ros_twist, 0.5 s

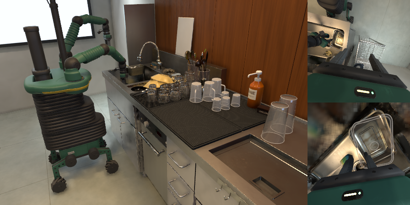R 536 127 112, -1 -1 -100, 48 88 -1, 41. L 497 408 448, 0 0 -100, 0 100 0, 80. Base. Camera -96 -1806 835, 40 82 -41, 89 -45 -4

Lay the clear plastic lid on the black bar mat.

right_twist: {linear: {x: -0.001, y: 0.003, z: -0.030}, angular: {x: 0.00, y: 0.00, z: 0.01}}
right_gripper: {position: 0.041}
left_twist: {linear: {x: 0.000, y: 0.000, z: 0.000}, angular: {x: 0.00, y: 0.00, z: 0.00}}
left_gripper: {position: 0.080}
cmd_vel: {linear: {x: 0.000, y: 0.000}, angular: {z: 0.000}}
